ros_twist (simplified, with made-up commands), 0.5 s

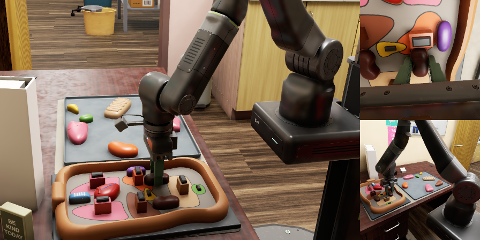R 530 155 788, 0 1 -100, 1 -100 -1, 31. Camera 750 1120 1401, -25 -87 -42, -97 25 5

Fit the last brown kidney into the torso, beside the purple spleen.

twist: {linear: {x: 0.004, y: 0.000, z: 0.007}, angular: {x: 0.00, y: 0.00, z: 0.00}}
gripper: {position: 0.042}
